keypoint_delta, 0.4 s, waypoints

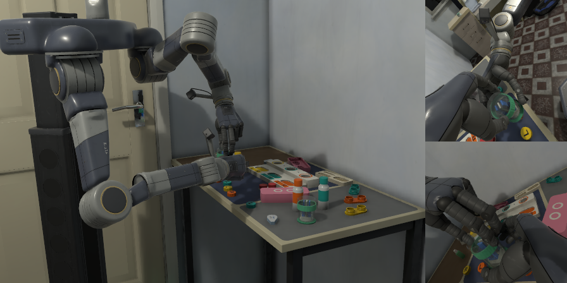R 28 387 1346, -24 27 93, 97 0 25, 60, tips 15 10 124, 21 84 126, 4 84 125, -12 85 122, -27 87 110. L 28 347 1355, 0 100 0, -22 0 97, 42, tips 18 -25 123, 23 -83 128, 6 -80 125, -10 -43 56, -22 -42 50. Base. Camera 495, -1 23 97, 100 4 0

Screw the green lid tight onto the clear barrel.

R500500499495499499504499501t500500500i500500500m500500500r500500500 L500500500504500485497500515t500465486i498510499m500528489r500501500l500500500 B500500500
